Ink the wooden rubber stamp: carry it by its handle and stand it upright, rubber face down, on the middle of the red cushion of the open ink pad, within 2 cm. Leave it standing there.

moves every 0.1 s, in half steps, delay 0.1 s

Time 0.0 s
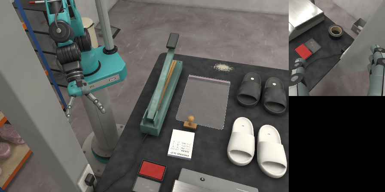C547 R436666386523563426412482457106t500436622i519562623m500562623r481562623

hold
R512502504t500503500i500496500m500496500r500496500
R528506512500498500500t500507500i500493500m500493500r500493500
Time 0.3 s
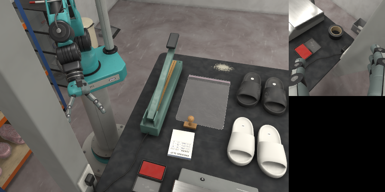C547 R437666386523563426412482457106t500437622i519561623m500561623r481561623

R549510523503496499500t500510500i500490500m500490500r500490500
R563514530503496499500t500511499i500490499m500490499r500490499
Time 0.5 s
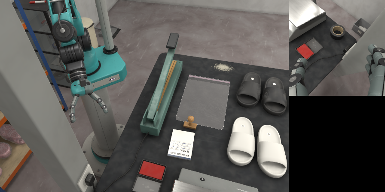C547 R442667388525564427412482455098t500443622i519555624m500555624r481555624

R576518541504494500500t500509499i500490499m500490499r500490499
R583522549504494500500t500508500i500490500m500490500r500490500
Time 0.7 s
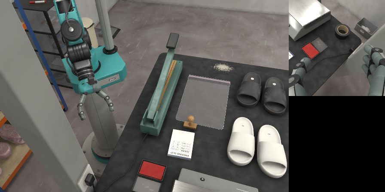C547 R449669392526565428413483453085t500449622i519548623m500548623r481548623

R587524554507492499500t500506500i500489500m500489500r500489500
R588526556508490497500t500506500i500494500m500494500r500494500
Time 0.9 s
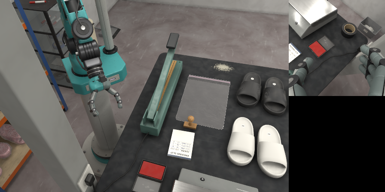C547 R459671398528566430414485451076t500452622i519543623m500543623r481543623

R586528556508490497500t500507500i500495500m500495500r500495500
R586528556507490499500i500499500m500499500r500499500
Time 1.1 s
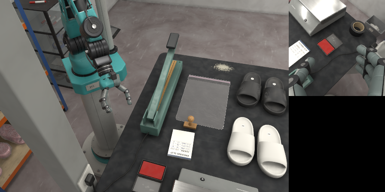C547 R468674404531568434416487447070t500455622i519539623m500539623r481539623

R584528555507488499500t500505500i500494500m500494500r500494500
R582530556508488497500t500499499i500499500m500499500r500499500
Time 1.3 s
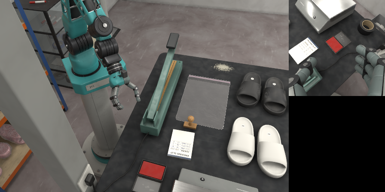C547 R477677410534570437418488443065t500458622i519538623m500538623r481538623

R582532556508488497500t500501499
R583534554508490497500t500503500i500499500m500499500r500499500
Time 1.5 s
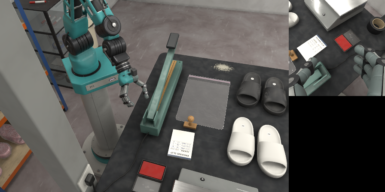C547 R485681416537571440421491440064t500458622i519537623m500537623r481537623

R583536554507490499500i500501500m500501500r500501500
R583540554507488499500
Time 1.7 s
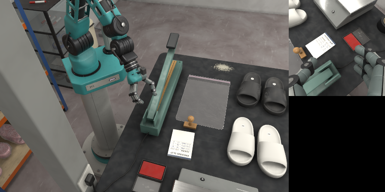C547 R494685422539573444423493437062t500459622i519537623m500537623r481537623

R582542551508488497500
R584544547508490497500
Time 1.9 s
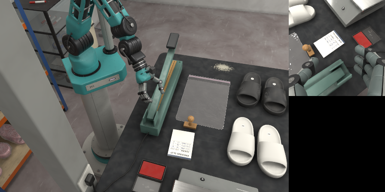C547 R503689427542574447426495433062t500460622i519537623m500537623r481537623

R583548545507492499500
R580554541507492499500
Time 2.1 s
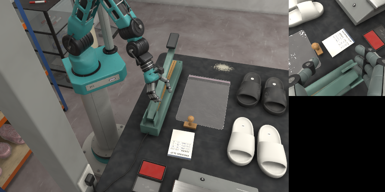C547 R512694432544575451427497431062t500461622i519538623m500538623r481538623

R579562534505492498500
R575566525504494497500
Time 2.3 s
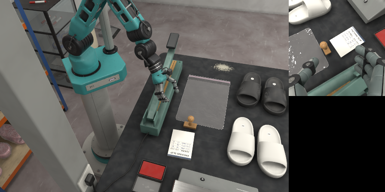C547 R520700436546576453429499429062t500461622i519538623m500538623r481538623

R565568513503496499500
R550562503
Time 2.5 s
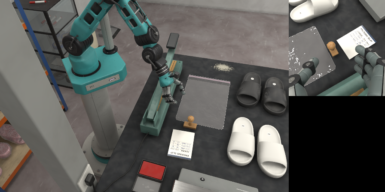C547 R527708438546576455431500428062t500461622i519538623m500538623r481538623

R534550495
R522536493
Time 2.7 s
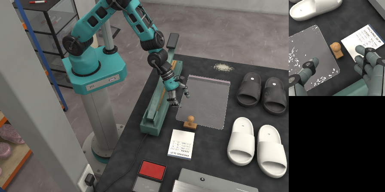C547 R531713438546576455431500428062t500461622i519538623m500538623r481538623

R510520494
R504508497
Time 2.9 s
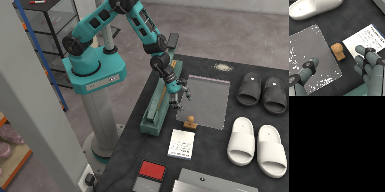C547 R532715437546576455431500428062t500461622i519538623m500538623r481538623

hold
hold
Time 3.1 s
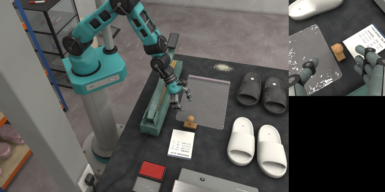C547 R533716437547576455431500428062t500461622i519538623m500538623r481538623

R501502498t500499500i500499500m500499500r500499500
R508516493t500503500i500496500m500496500r500496500
R514532485500502500500t500504500i500495500m500495500r500495500
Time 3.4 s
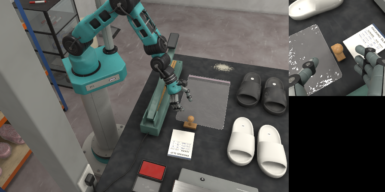C547 R533717437547576455431500428062t500461622i519537623m500537623r481537623

R522548480i500495500m500495500r500495500
R525556477500502500500t500504500
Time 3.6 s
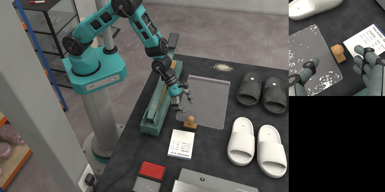C547 R535721435546576455430500428056t500463622i519534623m500534623r481534623

R523552478t500502500i500499500m500499500r500499500
R518542482t500508499i500496500m500496500r500496500
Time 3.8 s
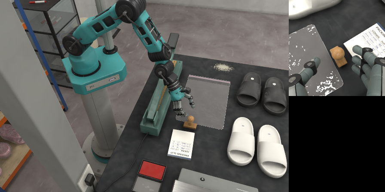C547 R538727432546576455430500429053t500465622i519532623m500532623r481532623

R511530488t500502500i500499500m500499500r500499500
R506520492t500504499i500497500m500497500r500497500
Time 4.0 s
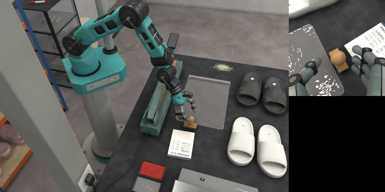C547 R539731431546576455430500429049t500467622i519531623m500531623r481531623

Rt500499500i500501500m500501500r500501500
hold
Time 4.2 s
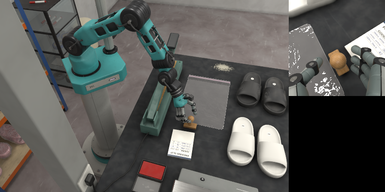C547 R540732430546576455430500429047t500468622i519530623m500530623r481530623

hold
R502500501t500504500i500496500m500496500r500496500
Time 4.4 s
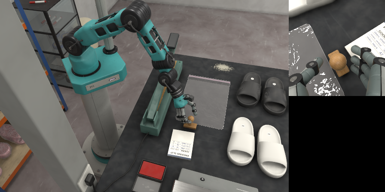C547 R540732430546576455430500429049t500468622i519531623m500531623r481531623

Rt500508500i500492500m500492500r500492500
Rt500511500i500489500m500489500r500489500
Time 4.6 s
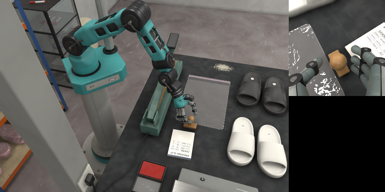C547 R540732430546576455430500429043t500470622i519528623m500528623r481528623

Rt500512500i500488500m500488500r500488500
Rt500512500i500488500m500488500r500488500
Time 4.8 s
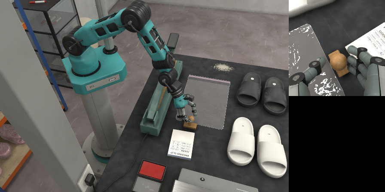C547 R540732430546576455430500429030t500477622i519521623m500521623r481521623

Rt500507500i500495500m500494500r500495500
Rt500504499i500499499m500498499r500499499
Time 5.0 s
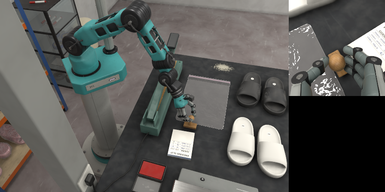C547 R540732430546576455430500429024t500480622i519516623m500519624r481517624

Rt500507497i500499499m500495498r500499499
Rt500510495i500498498m500493497r500496498
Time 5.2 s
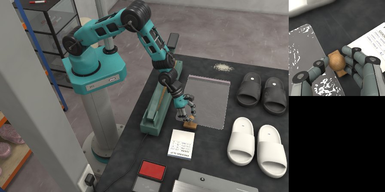C547 R540732430546576455430500429024t500481622i519516623m500520624r481517623

hold
R497492496t500511496i500496499m500489497r500493498
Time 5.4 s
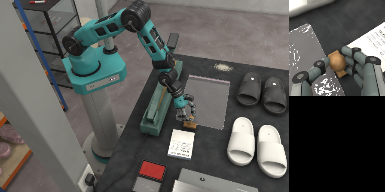C547 R540732430546576455430500429023t500482621i519514622m500520623r481517623

R494478495t500508498i500498500m500490497r500494498
R484468483
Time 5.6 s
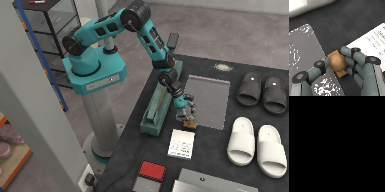C547 R539730429546576455430500429023t500482621i519513621m500520623r481517623

R471466465r500494499
R453466442m500491498r500495499
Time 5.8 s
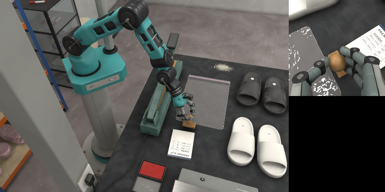C547 R537727426546576454430500429023t500482621i519512621m500520623r481517623

R438472428
R429480416
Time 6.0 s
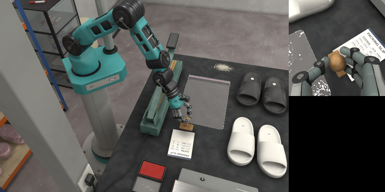C547 R531724419546576454430500429023t500482621i519512621m500520623r481517623

R423488413
R424490411500498500500
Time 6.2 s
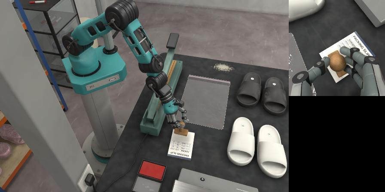C547 R523722409546576454430500429023t500482621i519512621m500519624r481517623

R426494412
R424496411
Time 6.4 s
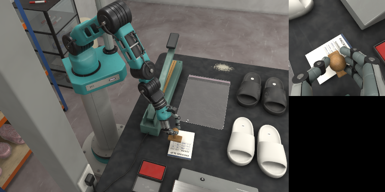C547 R515722400546576455430500428023t500482621i519512621m500519624r481517623

R425500414501498498500
R427502415
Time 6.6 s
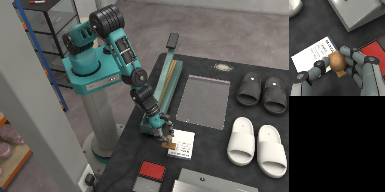C547 R507721391547576455431500428023t500482621i519512621m500519624r481517623

R432508418
R438512428
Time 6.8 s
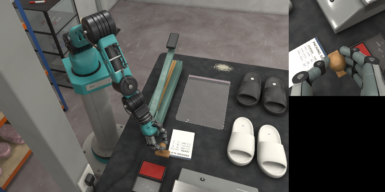C547 R500722382547576455431500428023t500482621i519512621m500519624r481517623

R449518442
R466520460
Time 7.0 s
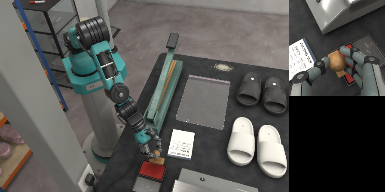C547 R494724376547576455431500428023t500482621i519512621m500519624r481517623

R482522477
R493518492
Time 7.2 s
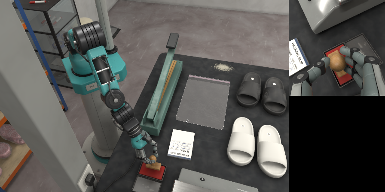C547 R492726373547576455431500428023t500482621i519512621m500519624r481517623

hold
hold
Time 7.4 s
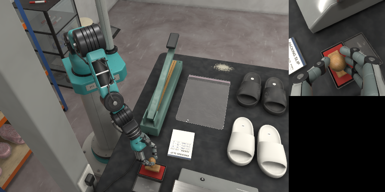C547 R492727372547576455431500428023t500482621i519512621m500519624r481517623

hold
R500502500
R500506500
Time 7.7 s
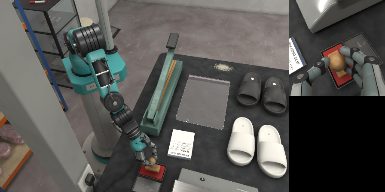C547 R492727373547576455431500428023t500482621i519512621m500519624r481517623

R500510500
R500510500
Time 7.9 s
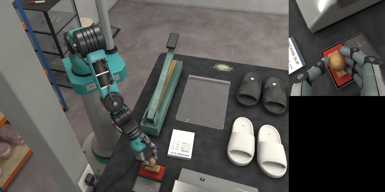C547 R492728373547576455431500428023t500482621i519512621m500519624r481517623

R500508500
R500508500
